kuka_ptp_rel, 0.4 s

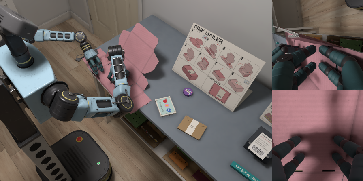R joints 50 15 -62 90 50 -102 63, 456 -32 817, 1 0 -100, 100 -5 0, 59, tips 18 -38 131, 19 37 131, -19 36 131, -19 -34 131. L joints 31 54 -52 104 105 -59 -72, 404 94 825, -8 -78 -61, 6 61 -79, 4, tips 18 10 131, 19 -10 131, -19 -10 131, -19 10 131. Torso joints 666. Base. Camera -57 -857 1981, 36 48 -80, 76 -65 -4

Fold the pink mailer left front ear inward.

R: PTP_REL {A1 -0.02, A2 0.03, A3 0.00, A4 0.12, A5 -0.01, A6 -0.04, A7 0.06}
R: GRIP(68.6)
R: SET_index({index_x 0.0, index_y 1.8, index_z -0.8})
R: SET_middle({middle_x 0.0, middle_y 1.0, middle_z -0.6})
R: SET_ring({ring_x 0.0, ring_y -1.6, ring_z -0.5})
L: PTP_REL {A1 0.83, A2 -0.14, A3 0.43, A4 -0.74, A5 0.57, A6 -1.03, A7 -0.07}
L: GRIP(4.8)
